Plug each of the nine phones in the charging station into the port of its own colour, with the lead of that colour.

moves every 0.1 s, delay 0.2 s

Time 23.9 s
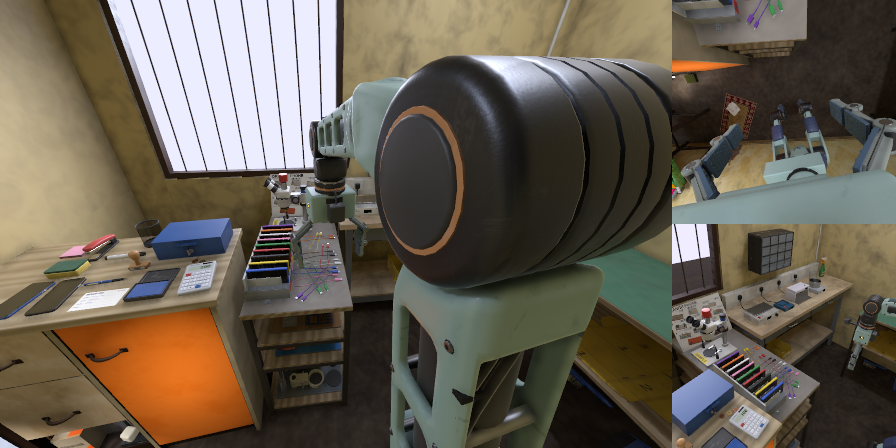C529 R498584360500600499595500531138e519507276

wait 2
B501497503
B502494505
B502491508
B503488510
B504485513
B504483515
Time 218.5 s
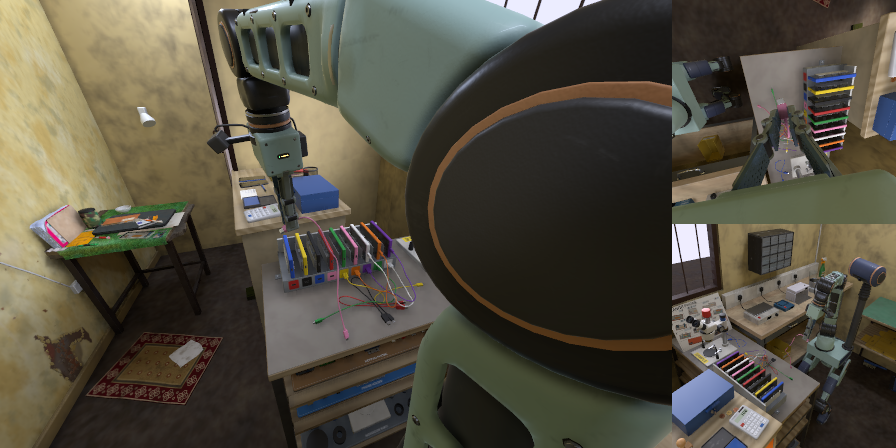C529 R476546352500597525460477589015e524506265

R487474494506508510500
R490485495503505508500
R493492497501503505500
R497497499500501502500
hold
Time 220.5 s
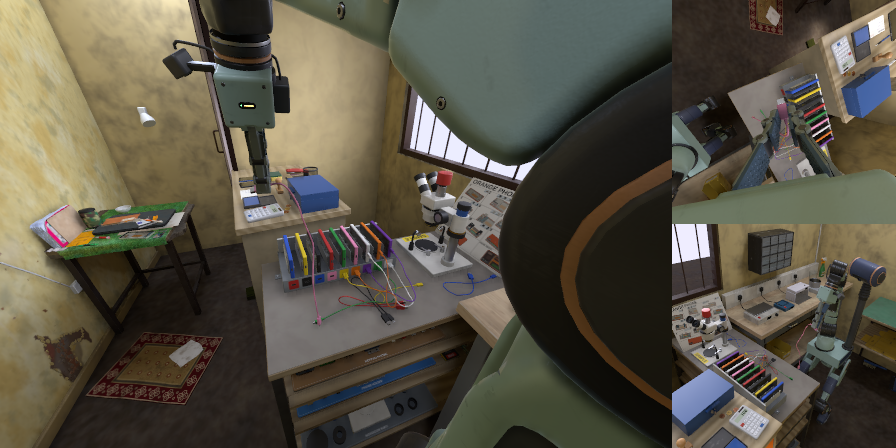C529 R468530348487591538481460590015e527506262

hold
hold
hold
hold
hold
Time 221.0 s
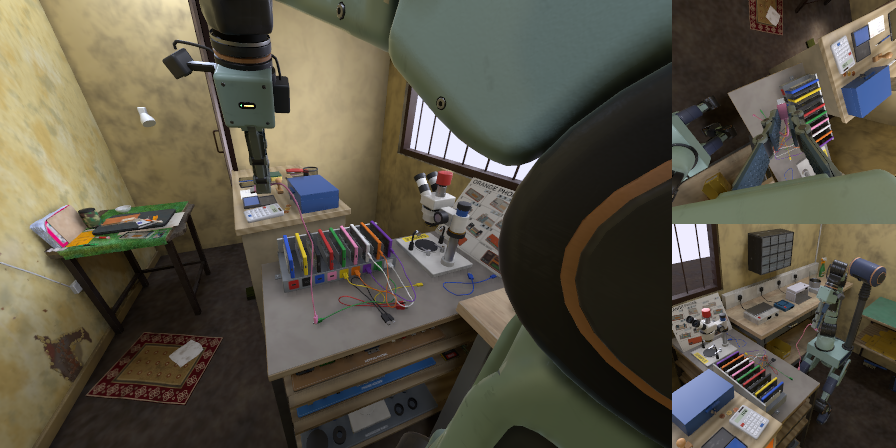C529 R468530348487591538481460590015e527506262

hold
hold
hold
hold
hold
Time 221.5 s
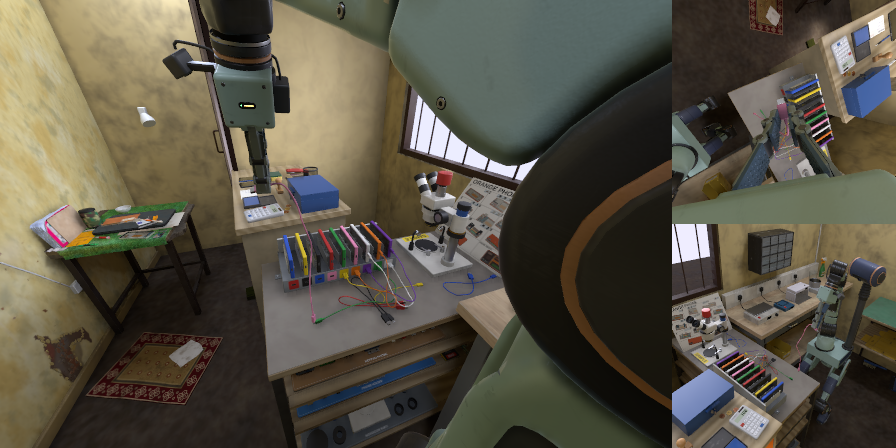C529 R468530348487591538481460590015e527506262

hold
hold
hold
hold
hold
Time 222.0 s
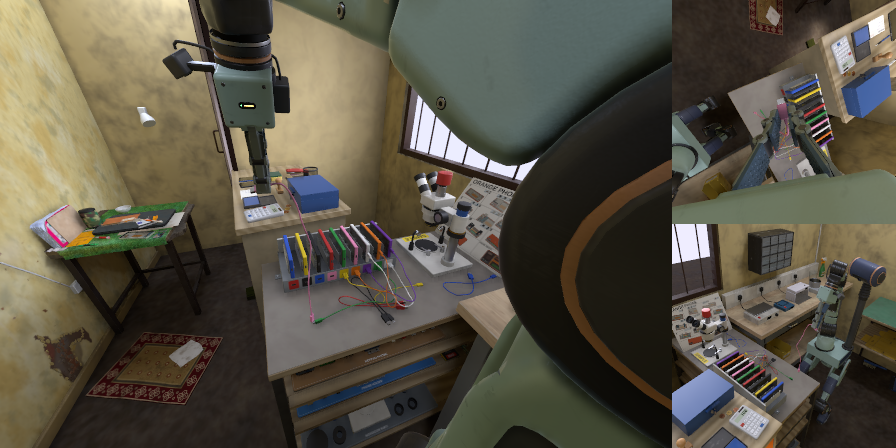C529 R468530348487591538481460590015e527506262

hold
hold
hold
R494502501500502502500
R488506502500506505500
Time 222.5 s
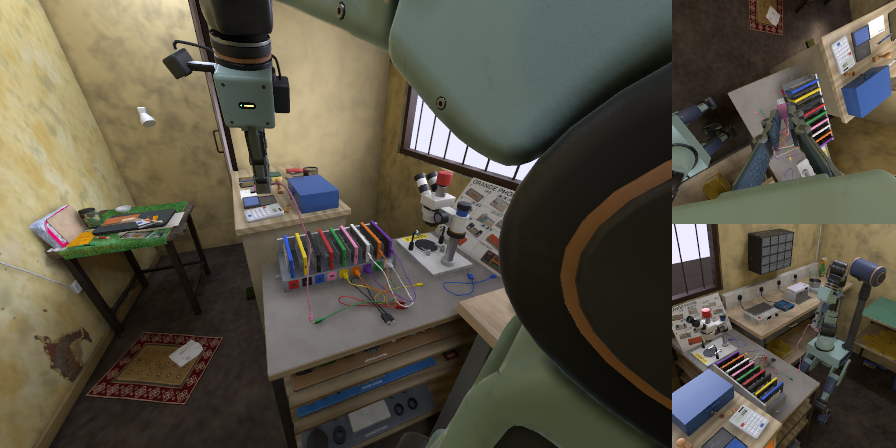C529 R468530348487591538481460590015e527506262

R483513504499511508500
R480519507497516511500
R480528512496521513500
R484536516495525513500
R494542519494527511500
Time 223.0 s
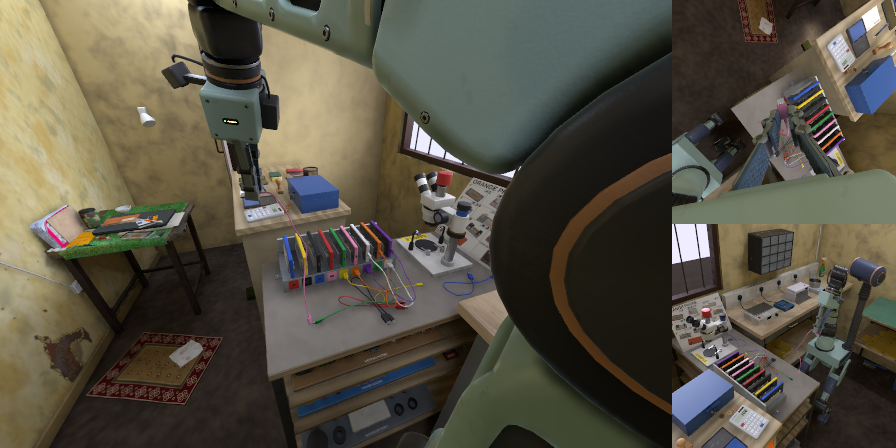C529 R460537351482590539505461592015e525506263

R503546522493527508500
R513547523493525506500
R520547523493523504500
R526546522494521503500
R527545521494518502500
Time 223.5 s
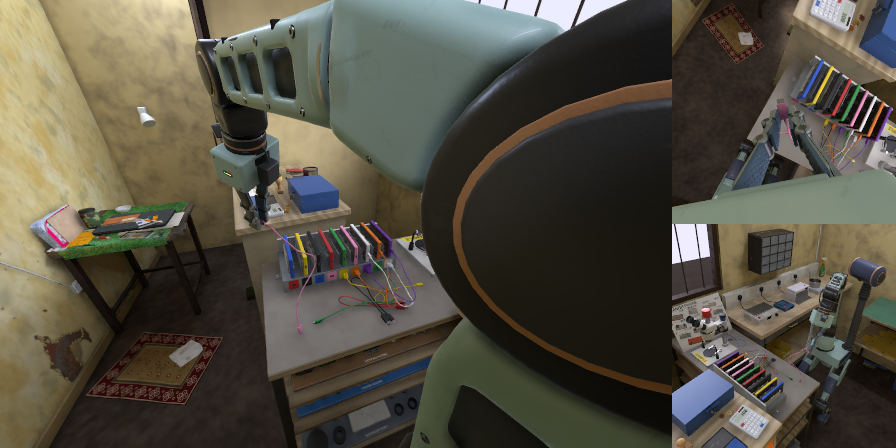C529 R461560362486592536553476581015e521506268

R529545520495517501500
R529544519496516501500
R530545518496515502500
R530543518497513503500
R530543517498512504500
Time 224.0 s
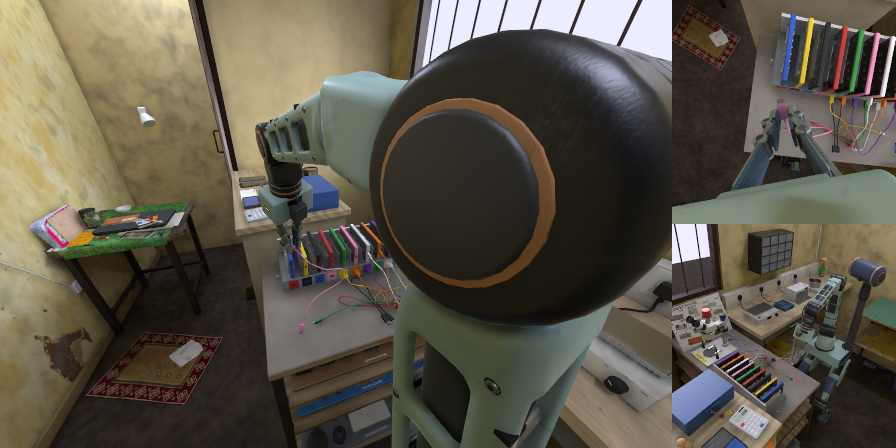C529 R476585373494595530578486561015e517507275

R531544517498512504500
R531544516499512505500
R530543516501511505500
R526539515502509505500
R521536514501508504500e493506521
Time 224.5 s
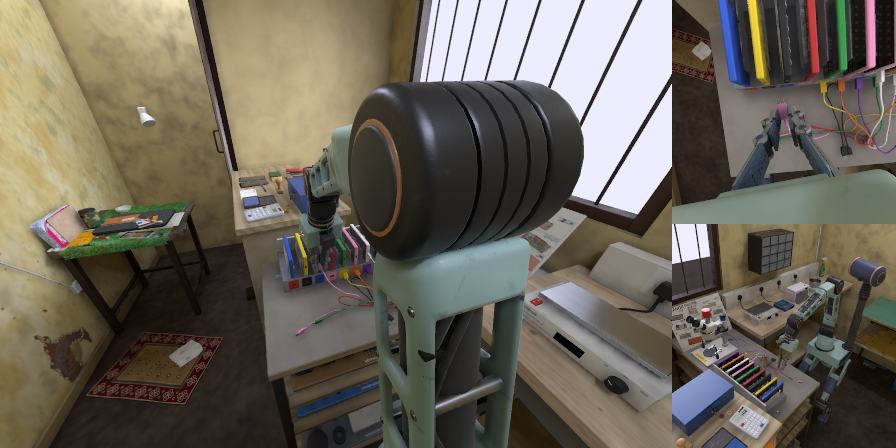C529 R492609382493596527591495542015e515509285

R515531512501506503500
R509526510501504501500
R505519508501502501500
R500513506
R499508504
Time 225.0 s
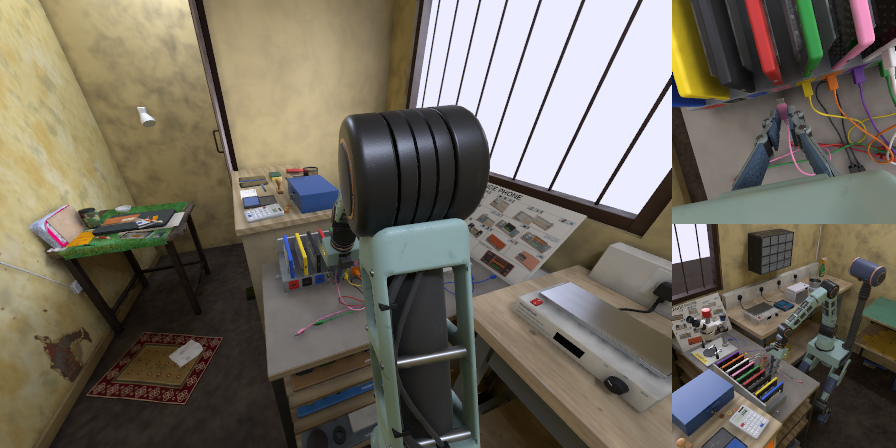C529 R501627389490595530595500531015e512513296

R499504502
hold
R500500500
hold
hold
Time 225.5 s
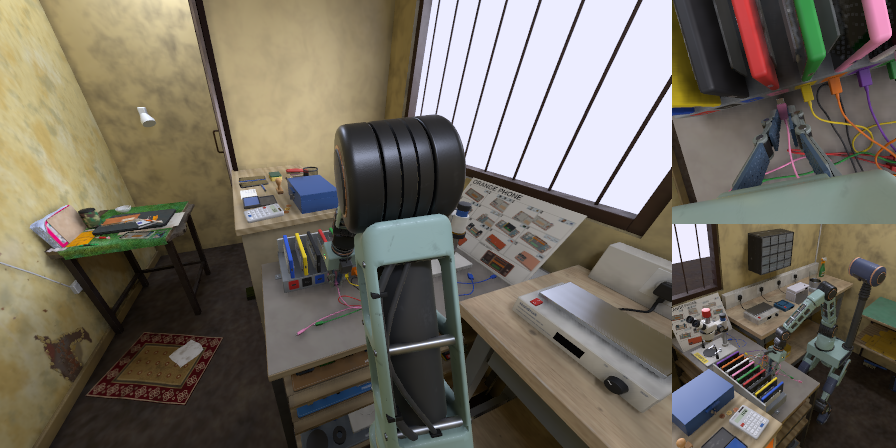C529 R501630391490595531595500531015e512514298

hold
hold
hold
hold
R499500501
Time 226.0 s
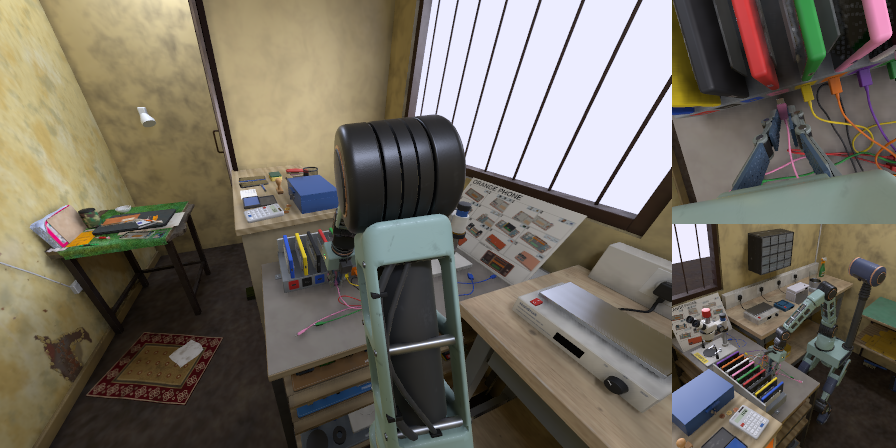C529 R501630391490595530595500531015e512514298

R499499503
R498500505
R498500505
R498500505500501500500
R499500505
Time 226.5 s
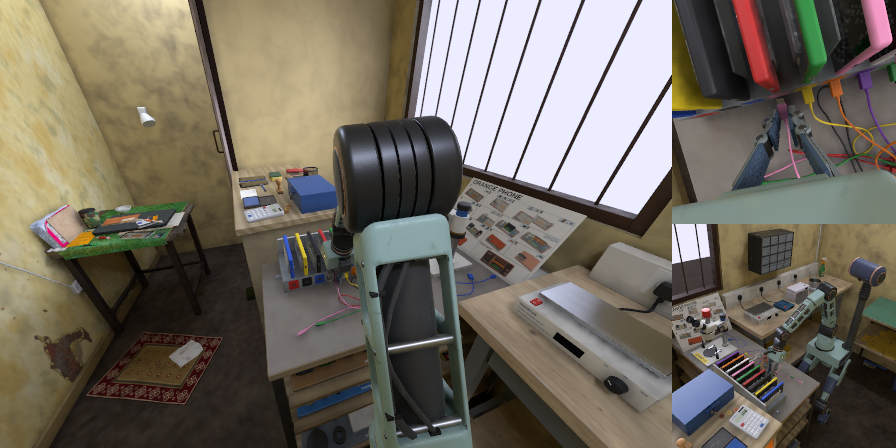C529 R500630392490595530595500531015e511514299

R498500505
R498501506
R497501507
R497501509
R497501510
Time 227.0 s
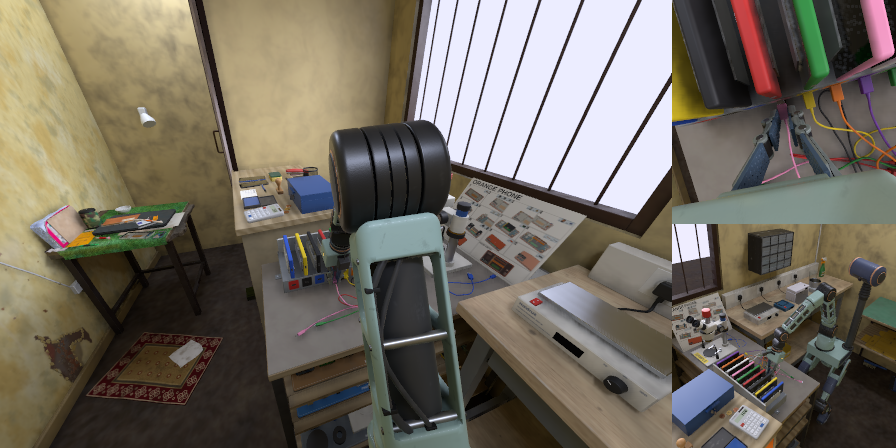C529 R499629394490595530595500530015e510515301

R496501511
R496501511
R496501511502500500500
hold
hold
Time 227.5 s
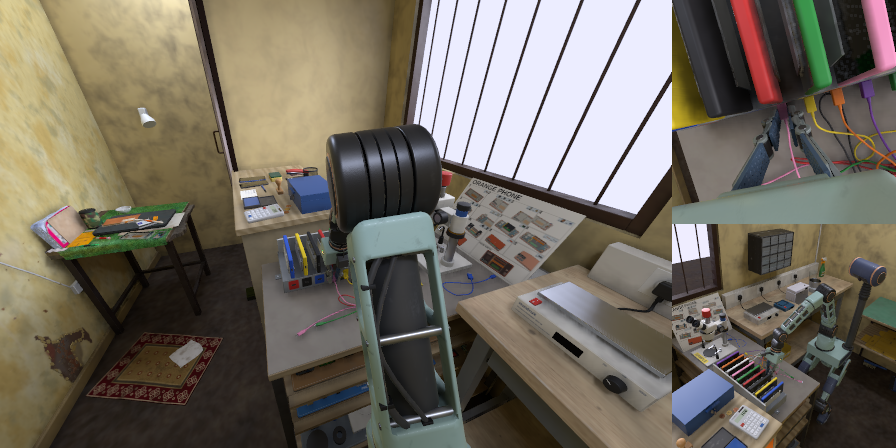C529 R499629396491595529595500530015e510516303

R497501508
R498501506503500501510
R499500503503500501509
R500500499
R502496494
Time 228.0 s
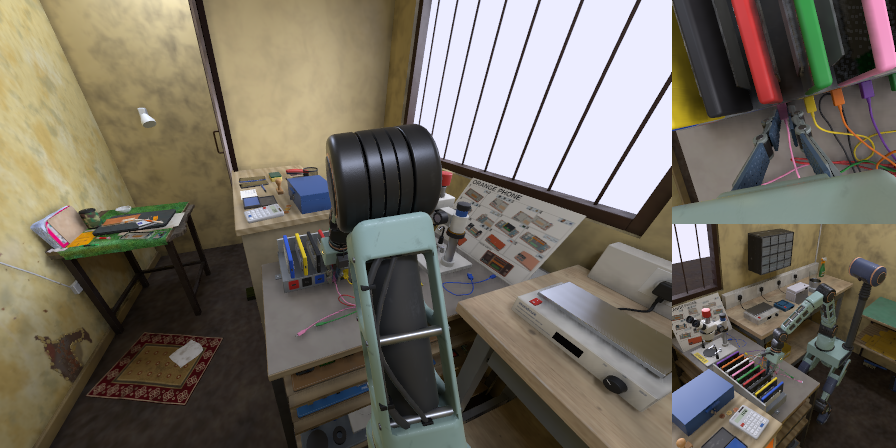C529 R499629397490595531595500531019e510516302

R502491494500500500493
R501482490499497499500
R499473484498491499500
R495464477495481498500
R490459474493471498500
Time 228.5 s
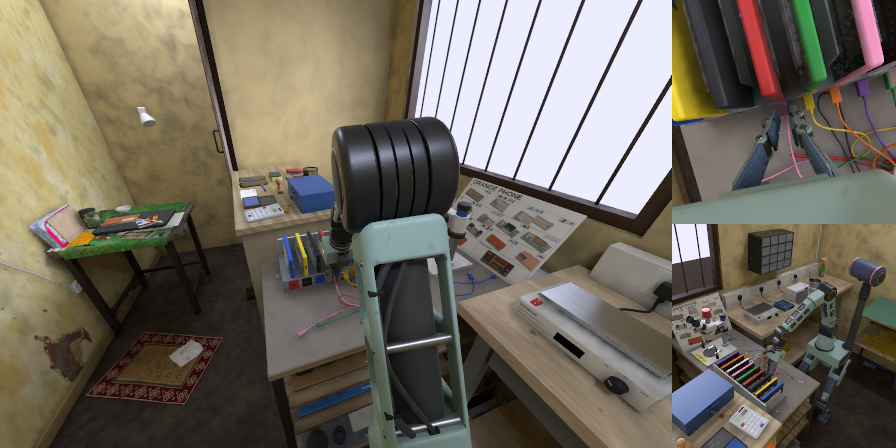C529 R499624392490595530594500534017e513513295

R484464470492462499500
R481473466492454501500
R480485464493450504500
R480495463495449508500
R480502463497448513500
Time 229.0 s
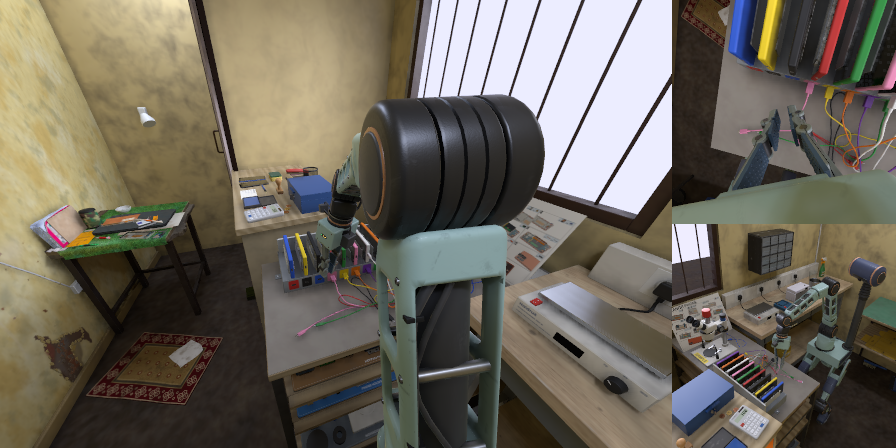C529 R492606376478597508554505584017e518510289

R481507463499449516500
R483513467501455518500
R485520471502459519500
R490528479502471515500e498508521
R494532488501483509500
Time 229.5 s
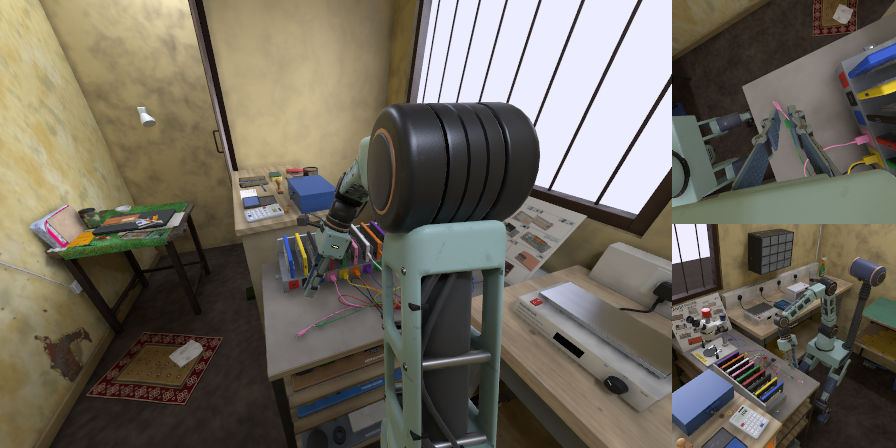C529 R482609357459589478466508594017e520512295

R496527494501492504500
R499519498
R500509499
R500503500
hold
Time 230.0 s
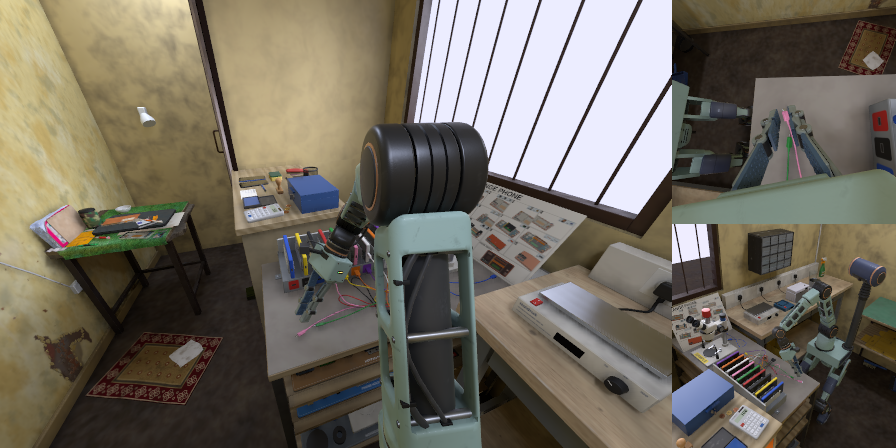C529 R480623353455584469444500583017e518515302

hold
hold
R500503500502499497500
R500507500505498493500
R499513499509496487500
R500517499512495484500
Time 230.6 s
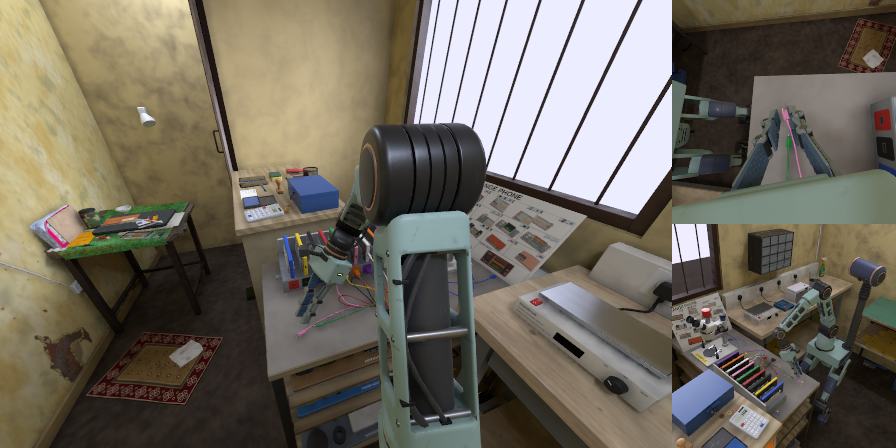C529 R480624353458586471444500583017e517514301

R499518499511496486500
R498516499508497490500
R498515498505498494500
R498513498
R499510499
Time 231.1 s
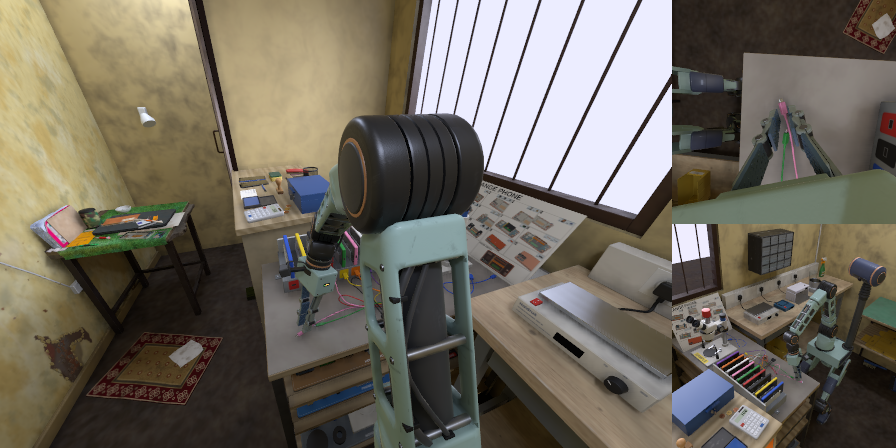C529 R479633352481597484438500579017e513513296

R499506499
hold
R499502499500500500492
R499502499500500500483
hold
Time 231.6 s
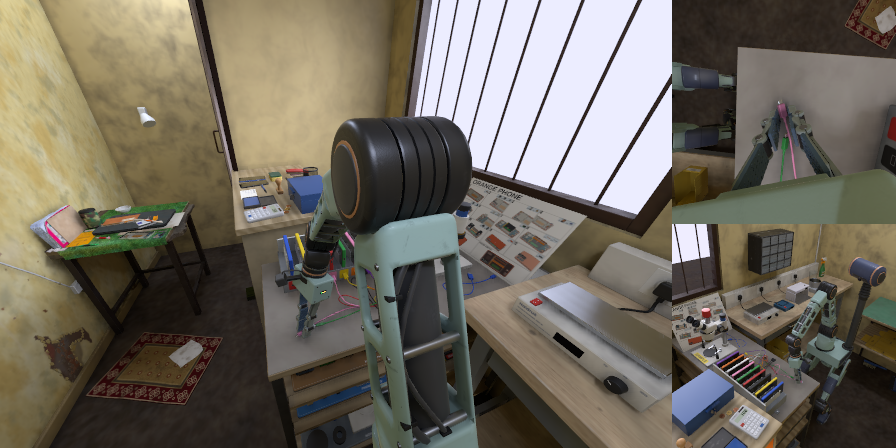C529 R479636352482597485438500578017e512513297

R499502500
hold
hold
R500497500
R501492499499501500500
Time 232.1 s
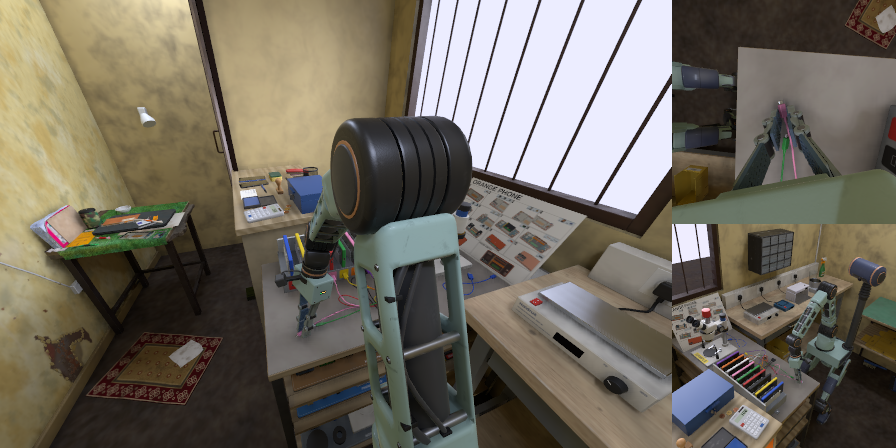C529 R479636352482597486438500578012e512513297

R507483499497505500500
R514475500495510500500
R524468502492518501500
R532465504488525500500
R540464507485531500500
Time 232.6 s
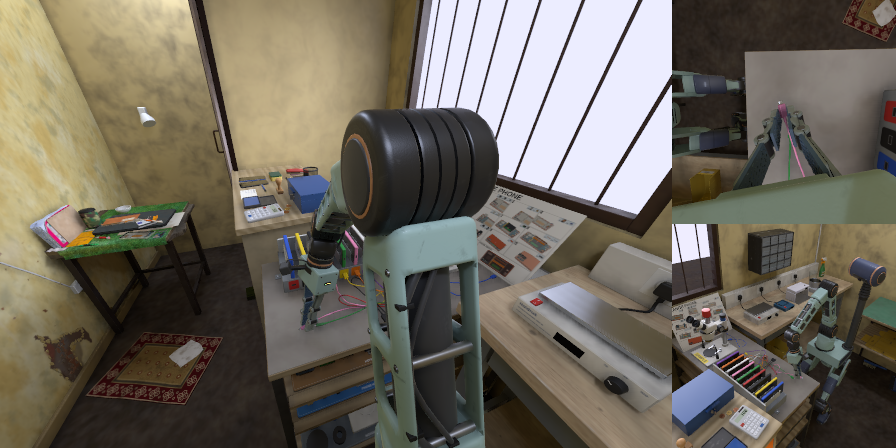C529 R485625351479596482451506587012e516511292

R545466509483535500500
R547470513482538500500
R546475519482541500500
R541484527482542501500
R537492534483542502500
